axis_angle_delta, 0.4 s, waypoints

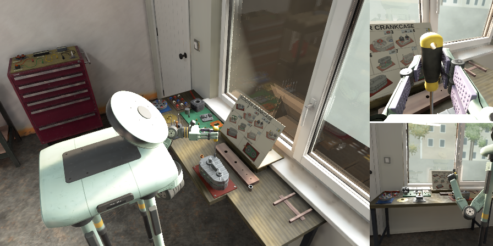R 601 214 270, 88 -47 -4, -47 -88 0, 32. Base. Camera -6 -764 1209, 32 73 -60, 90 -43 -4

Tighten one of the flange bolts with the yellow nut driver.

position: 0.0 0.0 -0.3; rotation: 0.47 0.83 -0.30 0.1; gripper: 0.1
base: 0.0 0.0 0.0
